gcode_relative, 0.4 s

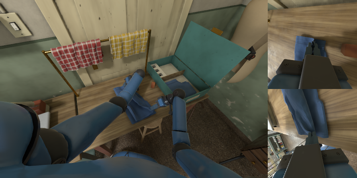R 487 -51 68, -16 61 -78, 49 -63 -60, 3. L 672 212 57, 7 58 -81, 54 -71 -46, 9. Base. Head 12 53. Camera 104 15 782, 59 12 -79, 20 -98 0

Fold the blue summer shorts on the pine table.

T1 G91 G1 X0.2 Y-0.4 Z-0.7 A0.0 B0.0 C0.0 S0.0
T2 G91 G1 X-0.2 Y-0.1 Z-1.2 A0.4 B-0.1 C-0.2 S6.8
